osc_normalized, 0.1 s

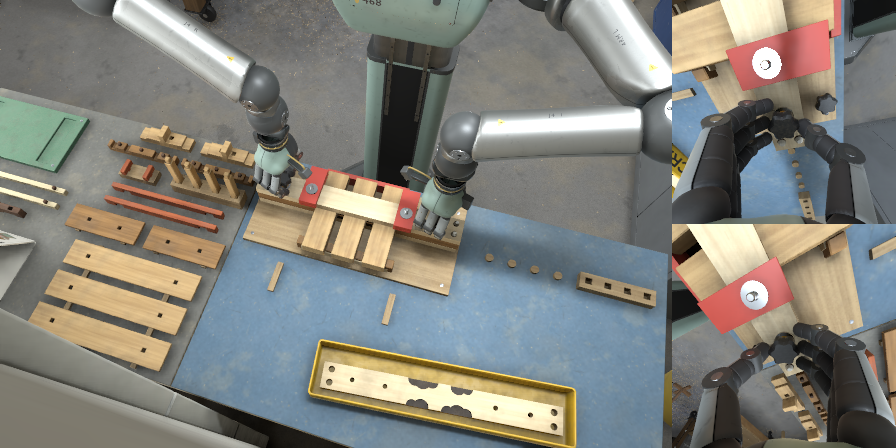R 369 -186 89, -1 0 -100, 93 -38 -1, 30, tips 0 -25 145, 23 19 146, 0 23 147, -23 21 146. L 371 163 88, 0 1 -100, -95 32 0, 30, tips 0 24 145, 23 -21 146, 0 -24 147, -23 -21 146. Base. Camera 898 126 1064, -42 -15 -90, -29 96 -3

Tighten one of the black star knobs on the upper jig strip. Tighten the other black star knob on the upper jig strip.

[0.001, 0.002, -0.001, 0.000, 0.000, -0.045, 0.56, 0.000, 0.048, -0.014, 0.000, -0.013, -0.006, 0.000, -0.025, -0.008, 0.000, -0.013, -0.006, 0.000, 0.000, 0.000, 0.000, 0.000, -0.043, 0.76, 0.000, -0.031, -0.014, 0.000, 0.012, -0.006, 0.000, 0.034, -0.007, 0.000, 0.014, -0.006, 0.000, 0.000, 0.000]
